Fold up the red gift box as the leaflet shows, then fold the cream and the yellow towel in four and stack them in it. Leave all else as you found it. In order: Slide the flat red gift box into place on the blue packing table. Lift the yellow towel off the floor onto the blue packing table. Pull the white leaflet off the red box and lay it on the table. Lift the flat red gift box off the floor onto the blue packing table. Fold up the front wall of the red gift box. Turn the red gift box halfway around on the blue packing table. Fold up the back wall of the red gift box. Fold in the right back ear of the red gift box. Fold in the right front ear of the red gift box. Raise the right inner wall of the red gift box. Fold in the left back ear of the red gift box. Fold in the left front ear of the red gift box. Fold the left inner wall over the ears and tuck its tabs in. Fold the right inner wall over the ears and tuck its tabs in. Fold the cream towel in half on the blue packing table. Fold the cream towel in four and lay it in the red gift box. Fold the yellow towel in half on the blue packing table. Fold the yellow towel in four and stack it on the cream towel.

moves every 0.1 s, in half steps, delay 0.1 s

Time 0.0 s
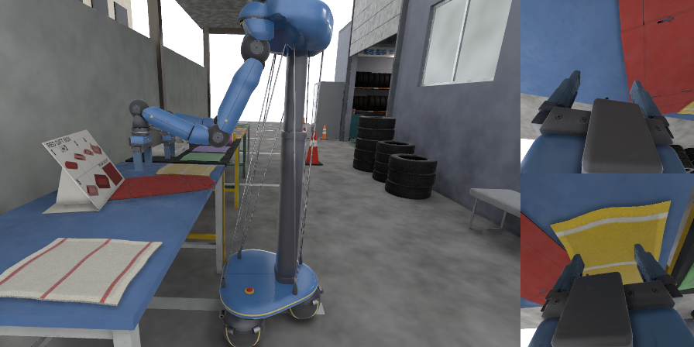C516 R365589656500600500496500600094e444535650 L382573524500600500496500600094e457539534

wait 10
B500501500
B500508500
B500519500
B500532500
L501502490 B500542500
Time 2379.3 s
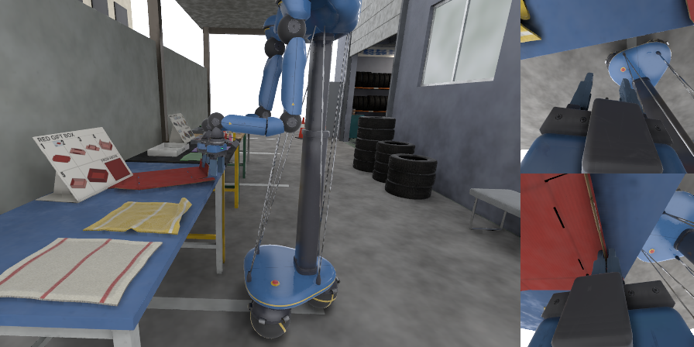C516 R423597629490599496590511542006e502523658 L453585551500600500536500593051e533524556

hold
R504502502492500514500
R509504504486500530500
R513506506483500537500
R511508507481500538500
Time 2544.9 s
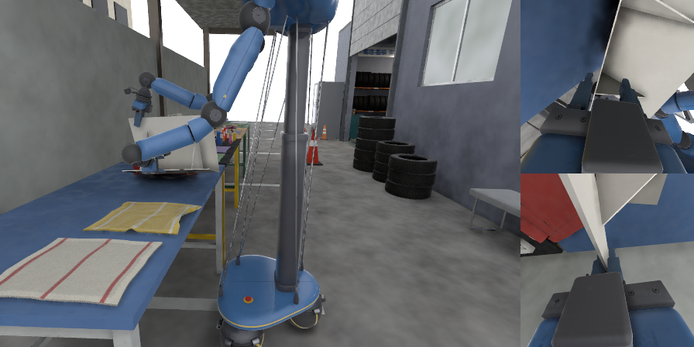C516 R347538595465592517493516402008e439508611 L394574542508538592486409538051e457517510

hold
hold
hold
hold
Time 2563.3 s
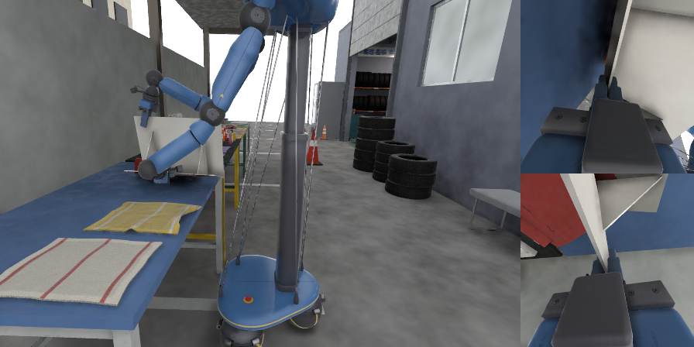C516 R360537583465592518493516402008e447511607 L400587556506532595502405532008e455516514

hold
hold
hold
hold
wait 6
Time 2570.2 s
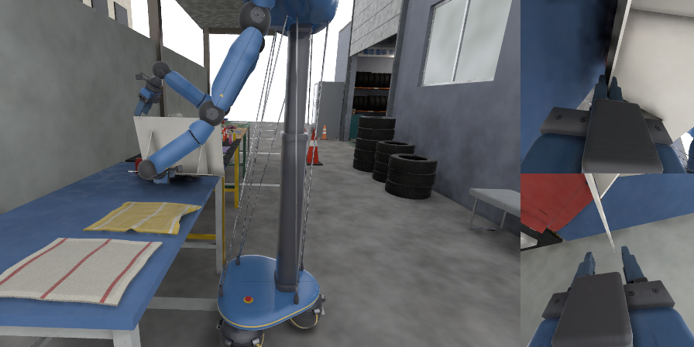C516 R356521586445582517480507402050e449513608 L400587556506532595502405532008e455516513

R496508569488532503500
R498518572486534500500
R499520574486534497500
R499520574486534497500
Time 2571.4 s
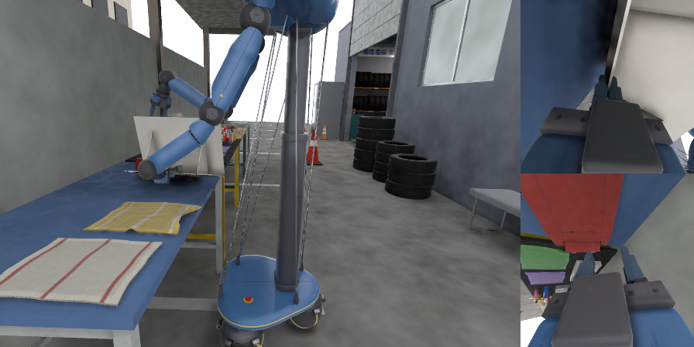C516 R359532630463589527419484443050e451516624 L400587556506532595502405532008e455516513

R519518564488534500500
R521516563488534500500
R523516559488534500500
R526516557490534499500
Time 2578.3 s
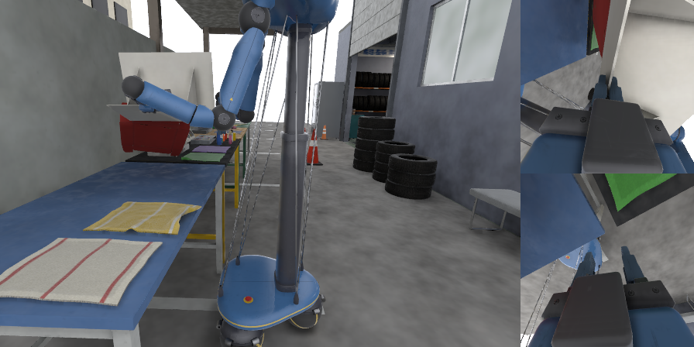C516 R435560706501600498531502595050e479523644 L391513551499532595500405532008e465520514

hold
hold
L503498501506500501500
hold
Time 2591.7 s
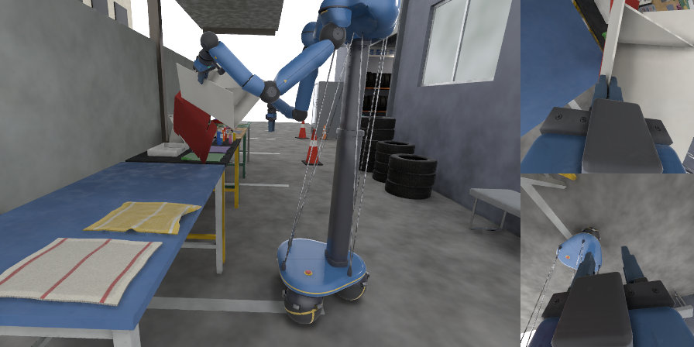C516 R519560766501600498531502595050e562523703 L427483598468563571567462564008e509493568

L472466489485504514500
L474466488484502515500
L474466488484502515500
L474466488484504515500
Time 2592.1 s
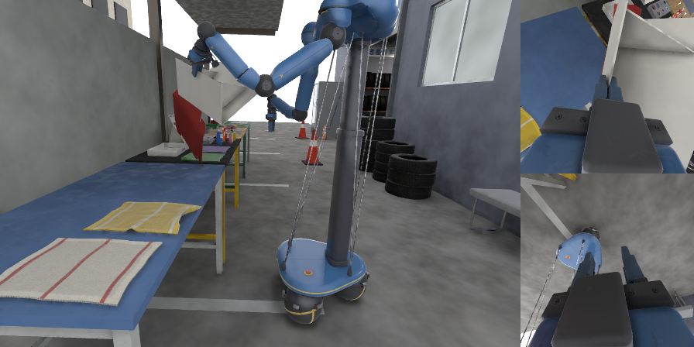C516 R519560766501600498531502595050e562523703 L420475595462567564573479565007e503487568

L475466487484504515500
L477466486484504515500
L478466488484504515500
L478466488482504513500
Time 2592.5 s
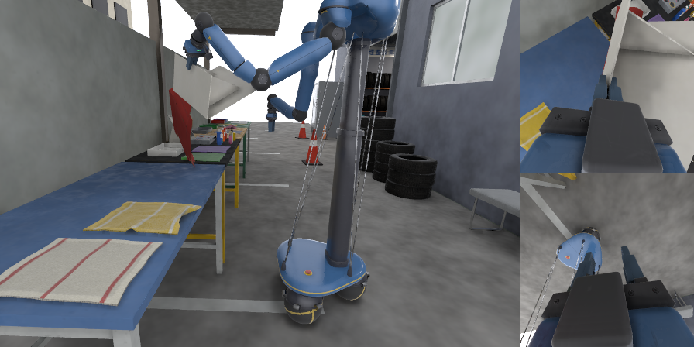C516 R519560766501600498531502595050e562523703 L414468592456570556577498564007e498479569

L480466487482504513500
L481466488482504513500
L481466488482502513500
L483468487483504511500
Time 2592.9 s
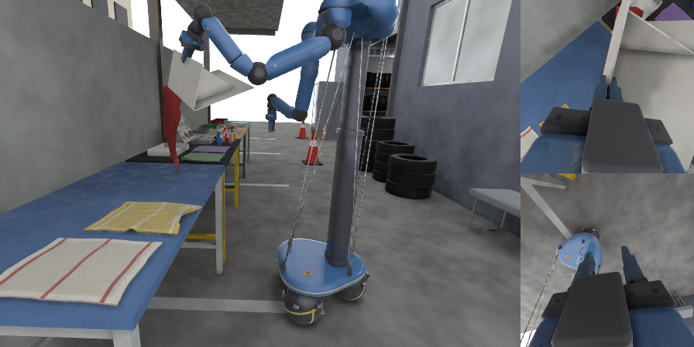C516 R519560766501600498531502595050e562523703 L409461590451572549578512561007e496474569

L484468489483504511500
L485468488485504510500
L488468489485504510500
L488468489485504510500
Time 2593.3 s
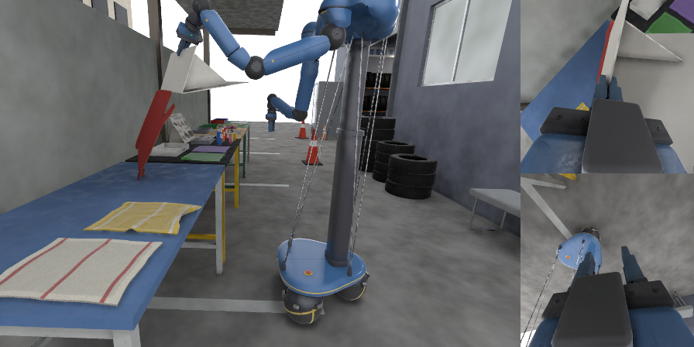C516 R519560766501600498531502595050e562523703 L405454587446575540579528554007e492467571

L488470489483504511500
L488470489482504509500
L488470489482504509500
L491472489484504508500
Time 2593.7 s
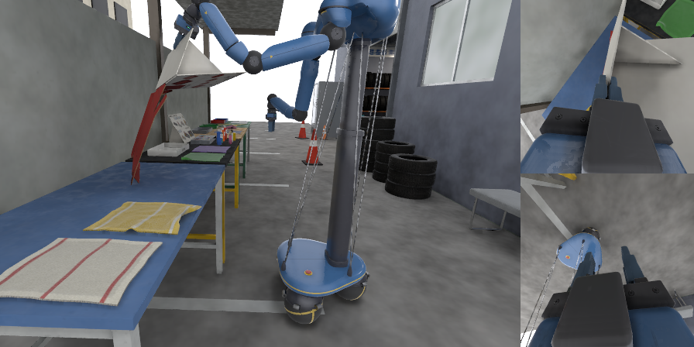C516 R519560766501600498531502595050e562523703 L402448584442576531578540547007e490461572

L493474488484504508500
L493476488483504506500
L493476488483506506500
L495476489484506505500
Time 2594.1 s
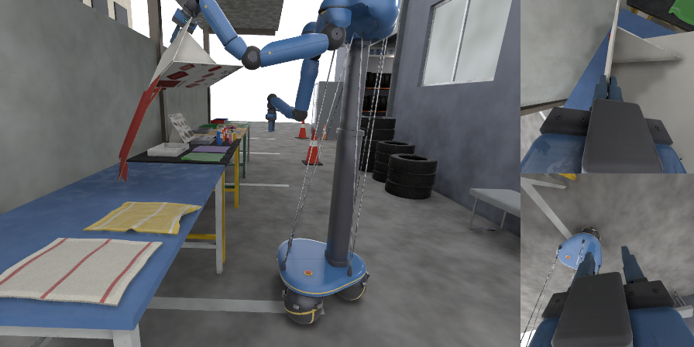C516 R519560766501600498531502595050e562523703 L399443582440576524578550539007e489457573

L495478489483504503500
L496480490483504503500
L496482490483504503500
L496482490484504505500
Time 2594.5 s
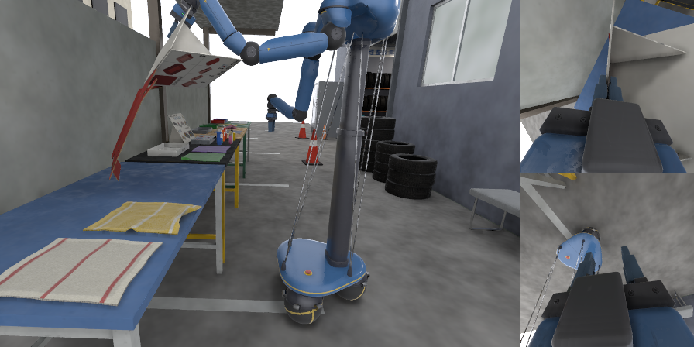C516 R519560766501600498531502595050e562523703 L398440579438577516578556529007e488453574

L496484490486504504500
L497486492485504502500
L497486492485504502500
L499488491487504501500
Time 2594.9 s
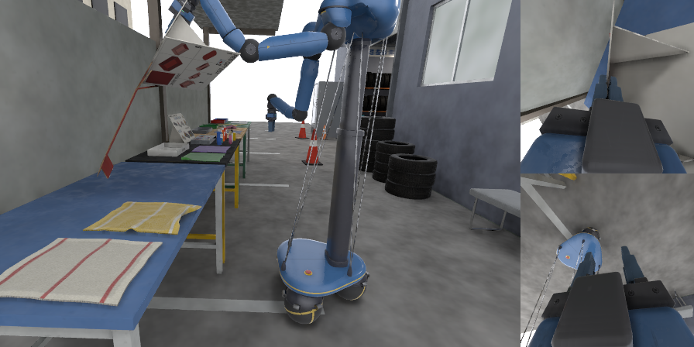C516 R519560766501600498531502595050e562523703 L397437577437577510577560520007e487450575

L499490491487502501500
L499492491487502501500
L499492491487504501500
L500494493488504500500
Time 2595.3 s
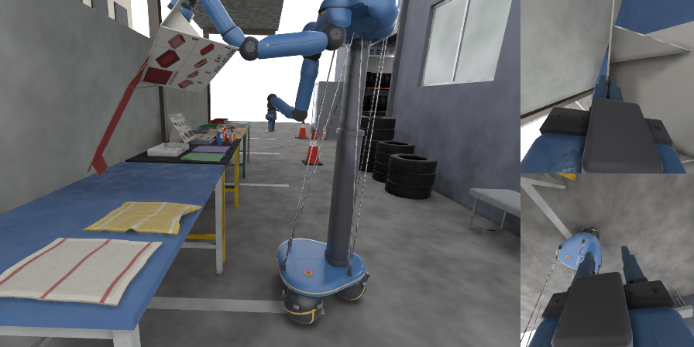C516 R519560766501600498531502595050e562523703 L396435575437578504578562513008e487448576

L501496494488502500500
L501498494488502500500
L500498496490502499500
L500498496490504499500
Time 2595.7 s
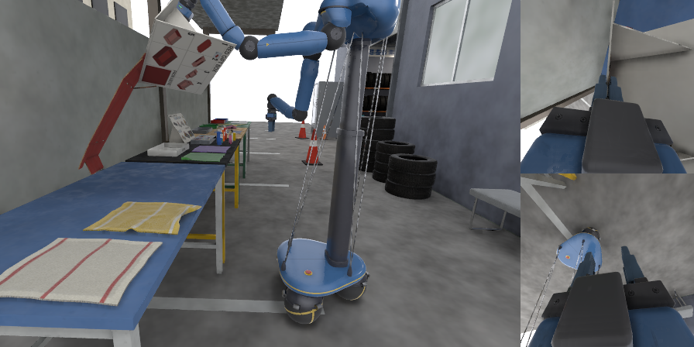C516 R519560766501600498531502595050e562523703 L395436574438578499578562506008e486448577

L502498496
hold
hold
hold
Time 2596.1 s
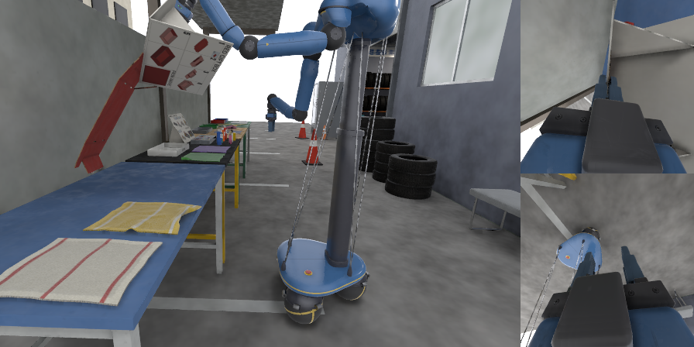C516 R519560766501600498531502595050e562523703 L395436573438579498579562503008e486448577

hold
hold
hold
hold
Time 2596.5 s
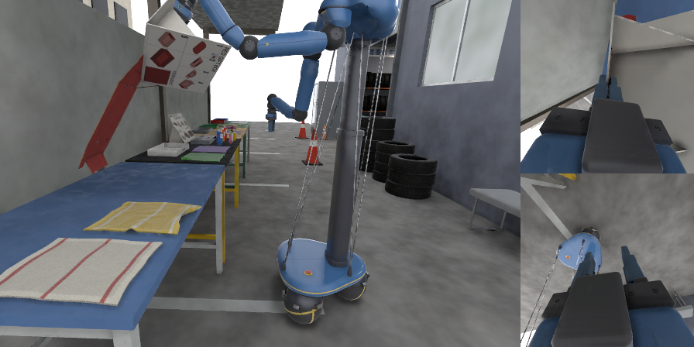C516 R519560766501600498531502595050e562523703 L395436573438579498579562503008e486448577

hold
hold
L503494501
hold
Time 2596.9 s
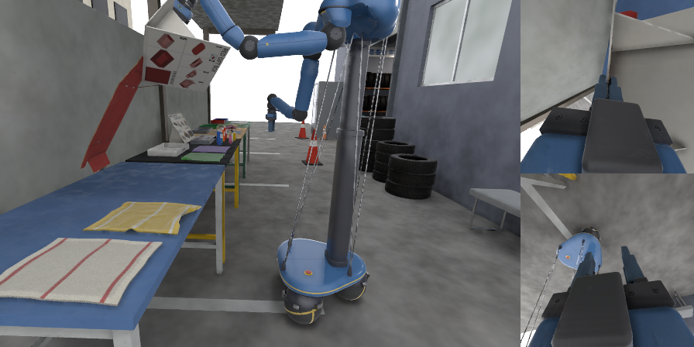C516 R519560766501600498531502595050e562523703 L395436573438579498579562503008e486448577

hold
hold
hold
hold
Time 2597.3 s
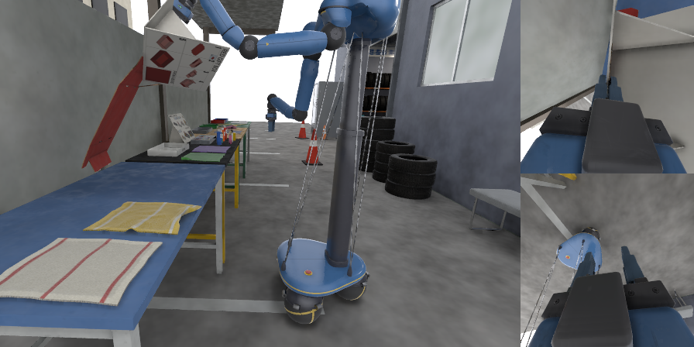C516 R519560766501600498531502595050e562523703 L395436573438579498579562503008e486448577

hold
hold
hold
hold
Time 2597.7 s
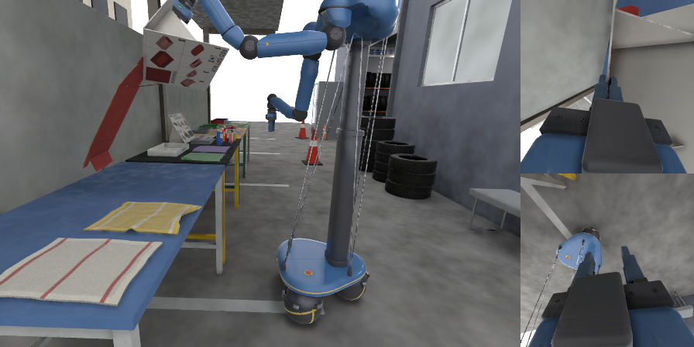C516 R519560766501600498531502595050e562523703 L395436573438579498579562503008e486448577

hold
hold
hold
hold
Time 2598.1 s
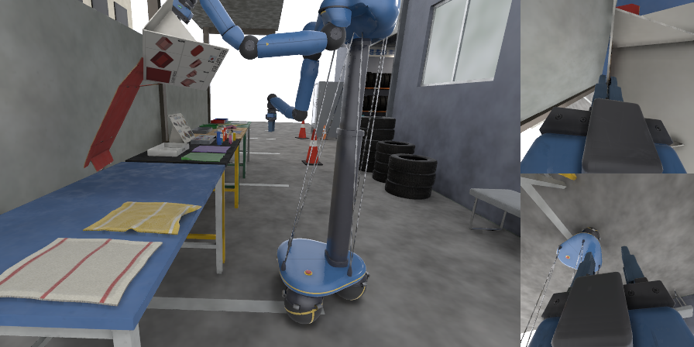C516 R519560766501600498531502595050e562523703 L395436573438579498579562503008e486447577

hold
hold
hold
hold
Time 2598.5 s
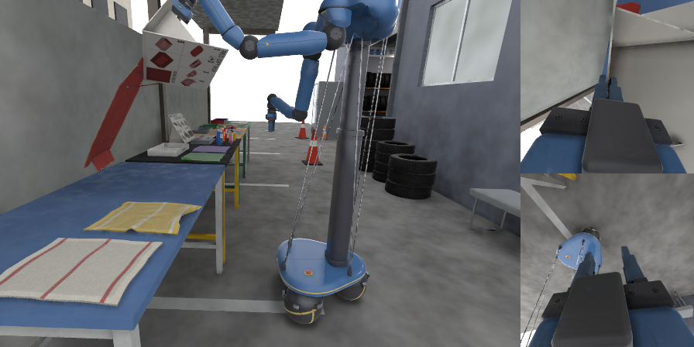C516 R519560766501600498531502595050e562523703 L395436573438579498579562503008e486448577

hold
hold
hold
hold
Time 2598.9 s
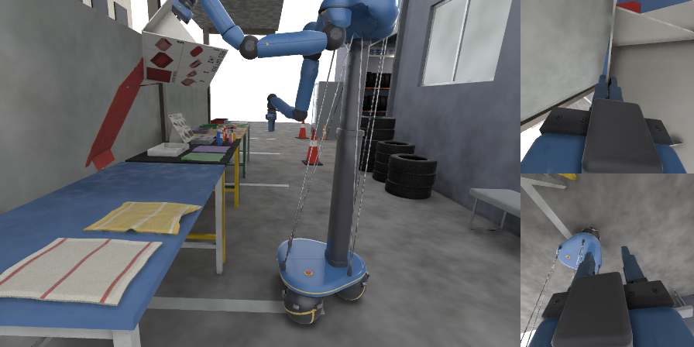C516 R519560766501600498531502595050e562523703 L395436573438579498579562503008e486447577

hold
hold
hold
hold
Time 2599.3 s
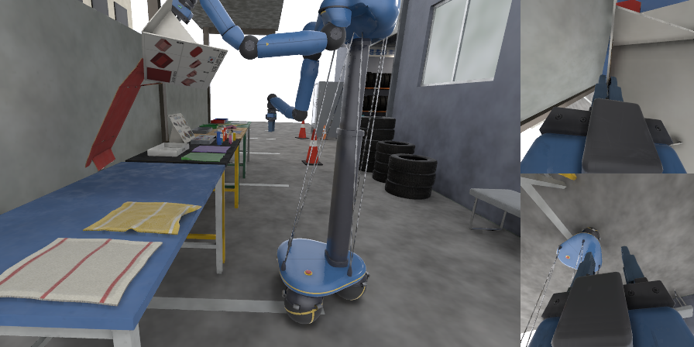C516 R519560766501600498531502595050e562523703 L395436573438579498579562503008e486447577

hold
hold
hold
hold
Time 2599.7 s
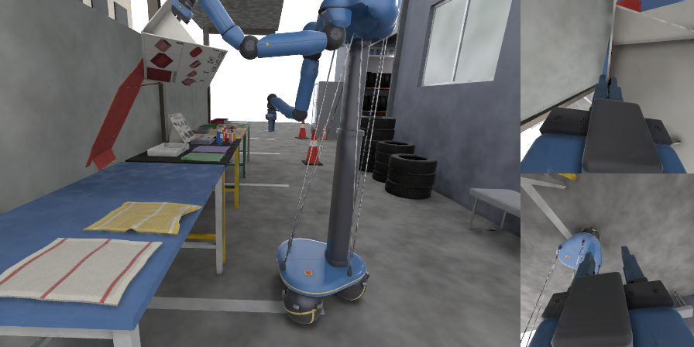C516 R519560766501600498531502595050e562523703 L395436573438579498579562503008e486447577

hold
hold
hold
hold
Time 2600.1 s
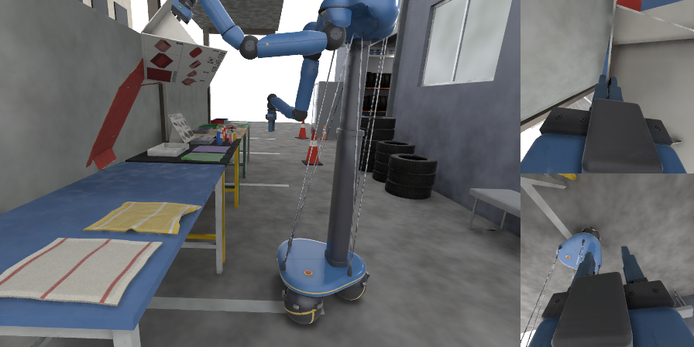C516 R519560766501600498531502595050e562523703 L395436573438579498579562503008e486447577

hold
hold
hold
hold
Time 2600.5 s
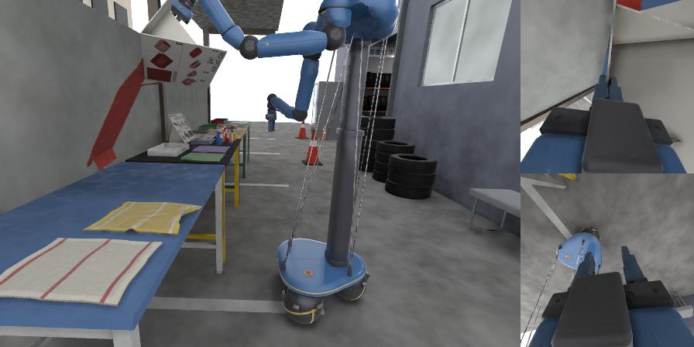C516 R519560766501600498531502595050e562523703 L395436573438579498579562503008e486447577

hold
hold
hold
hold
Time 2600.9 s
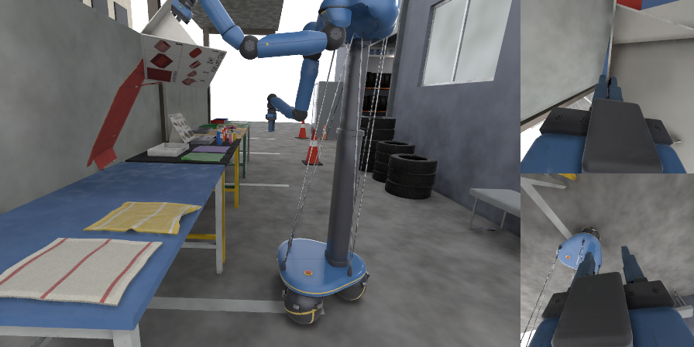C516 R519560766501600498531502595050e562523703 L395436573439579498579562503008e486447577

hold
hold
hold
hold
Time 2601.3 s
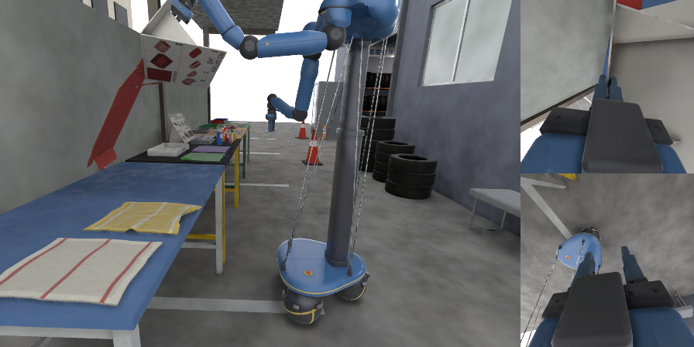C516 R519560766501600498531502595050e562523703 L395436573438579498579562503008e486447577

hold
hold
hold
hold
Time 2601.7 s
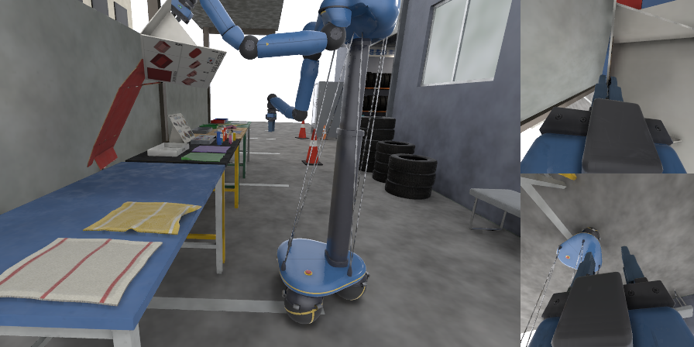C516 R519560766501600498531502595050e562523703 L395436573438579497579562503008e486448577

B499499500
B495494500
L503496501 B488486500
B482479500
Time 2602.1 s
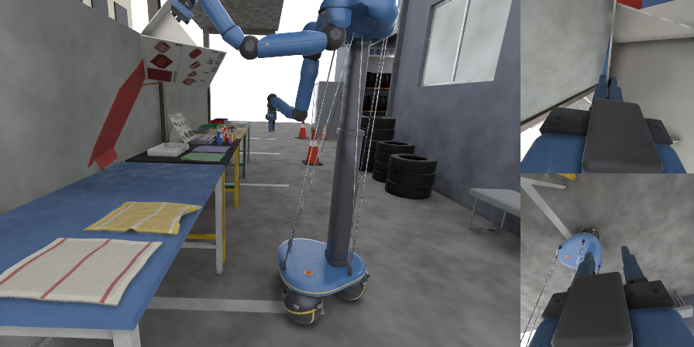C516 R520559767501600499531501595050e564523706 L396436574439579498579561503008e489447580

B477473499
B474469499
B471466499
B471466499
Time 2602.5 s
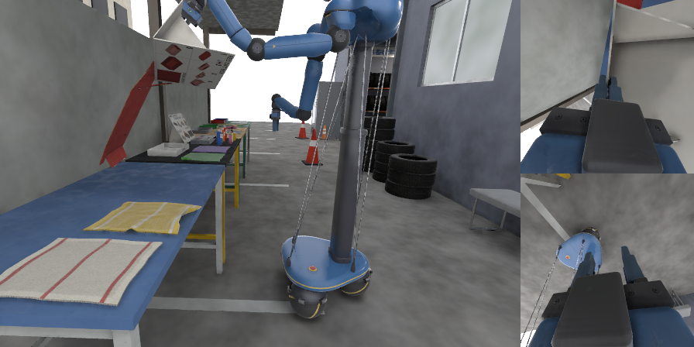C516 R530560780501600498531501595050e575523720 L407436588438579498579562503008e499447594

B472468500
B475471500
B478475500
B483480499
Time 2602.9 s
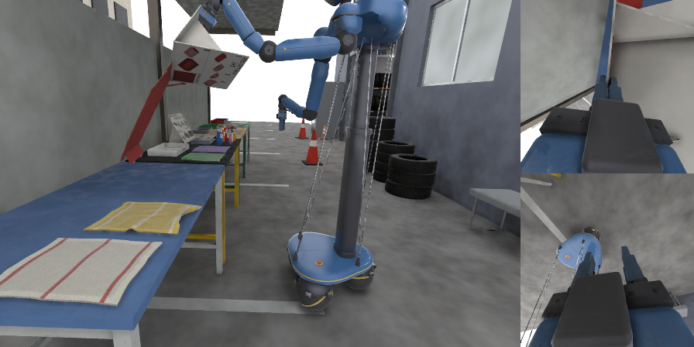C516 R541560794501600498531502595050e584523731 L417435602438579498579562503008e508447605

B489487500
B495494500
hold
hold
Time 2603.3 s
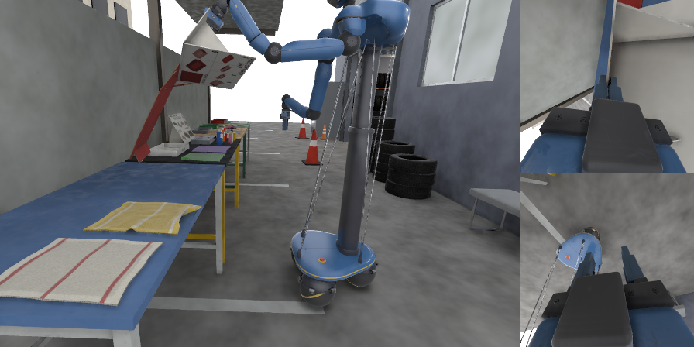C516 R547560801500600498531502595050e589523737 L423435609438579497579562502008e513447612

hold
hold
hold
hold
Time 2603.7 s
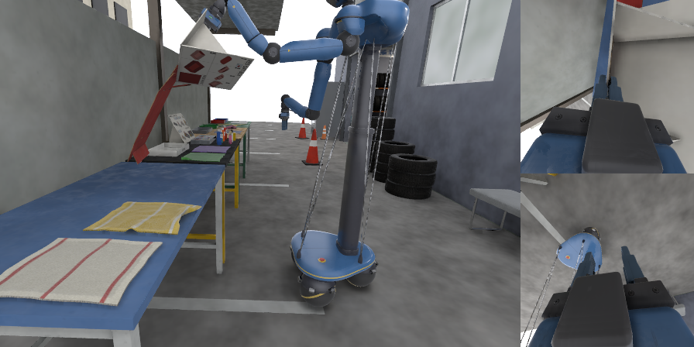C516 R545559799501600498531501595050e589523737 L421436607439579498579561503008e513447611

hold
hold
hold
hold
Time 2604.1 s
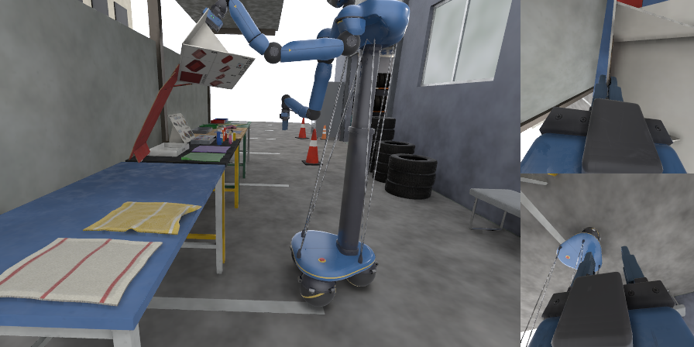C516 R546560800501600498531502595050e589523737 L422435609438579498579562502008e513447612

hold
L505494497497498502500
L507492496494496502500
L506492491493494500500
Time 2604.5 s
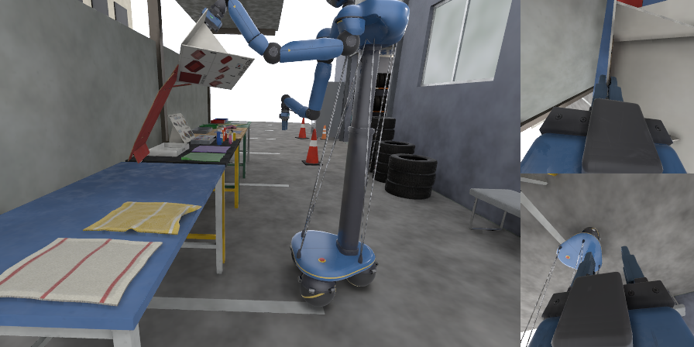C516 R546560800501600498531501595050e589523737 L422436607438579496579562503008e513448612

L506492484491494501500
L507492477488492500500
L505492473487490501500
L506490472485490502500
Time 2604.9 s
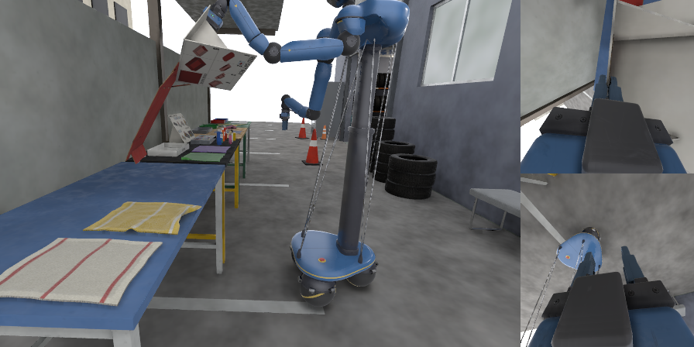C516 R546560800501600498531502595050e589523737 L423434603439578487579561503008e513447613

L507490474484490501500
L508488476486488500500
L508488476486488500500
L507488474484490501500
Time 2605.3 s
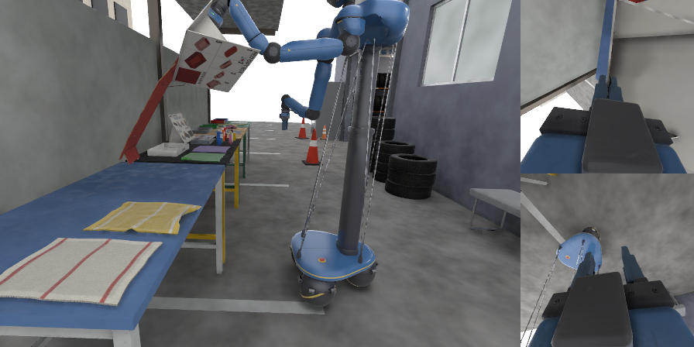C516 R546560800501600498531502595050e589523737 L424433597441577474579561503008e513447614

L507490474485490502500
L509490473487488501500
L509490473486490500500
L507488474484490501500
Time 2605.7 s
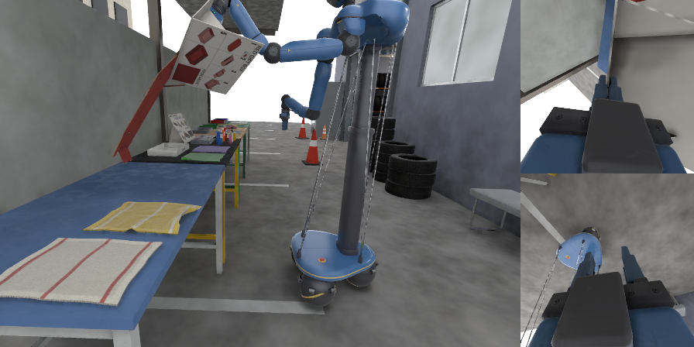C516 R546560800501600498531502595050e589523737 L425431591444573461579562503008e513447615

L508488476484490501500
L508488476485490502500
L508490476487490501500
L508490479487490499500
